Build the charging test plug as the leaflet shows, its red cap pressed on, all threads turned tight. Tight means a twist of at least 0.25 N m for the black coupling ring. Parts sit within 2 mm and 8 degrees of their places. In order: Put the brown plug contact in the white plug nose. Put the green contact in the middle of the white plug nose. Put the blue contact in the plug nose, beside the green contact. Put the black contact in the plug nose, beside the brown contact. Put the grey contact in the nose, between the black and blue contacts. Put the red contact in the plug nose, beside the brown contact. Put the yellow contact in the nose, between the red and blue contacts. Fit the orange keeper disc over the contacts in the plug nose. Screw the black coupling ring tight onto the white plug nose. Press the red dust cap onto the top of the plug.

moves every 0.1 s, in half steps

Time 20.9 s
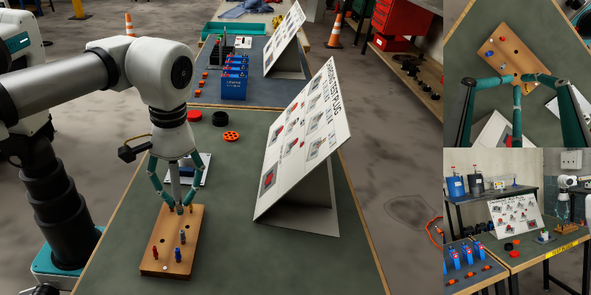C536 R477613352500600501486499599016t500486699i513507700m488507699e409535294

R500506380e432524463
R500508400
R498514433
R499518461
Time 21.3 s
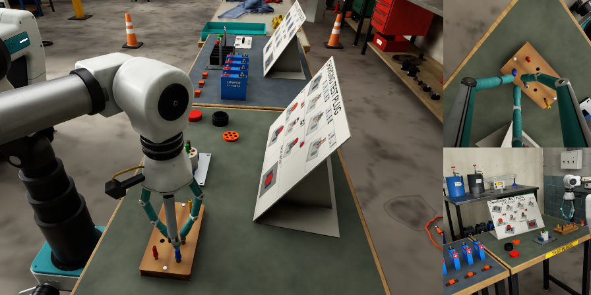C536 R478615336500600501486499599016t500486699i513507700m488507699e399539289

R499516484
hold
hold
hold
hold
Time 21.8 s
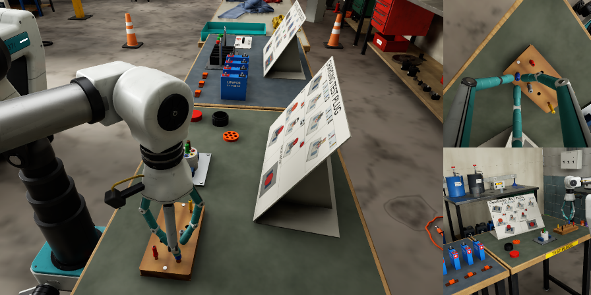C536 R478617335500600500486500599016t500486699i513507700m488507699e398540288

R497510504
R499522504
R497526504
R499522504t500502500i497498500m502499500
